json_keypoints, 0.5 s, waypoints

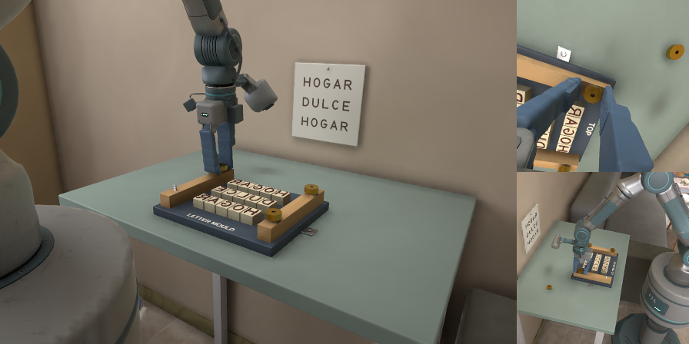R 445 -328 58, 5 -4 -100, 74 -67 7, 35. Base. Camera -348 -220 311, 92 -22 -32, -22 -97 2
{"arm": {"points": [439.2, -322.9, 177.6, 425.1, -309.9, 56.0, 465.4, -346.8, 59.7]}, "base": [0.0, 0.0, 0.000]}

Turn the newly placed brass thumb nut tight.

{"arm": {"points": [439.3, -315.5, 177.7, 422.6, -322.7, 55.9, 471.9, -298.9, 60.1]}, "base": [0.0, -0.1, 0.000]}
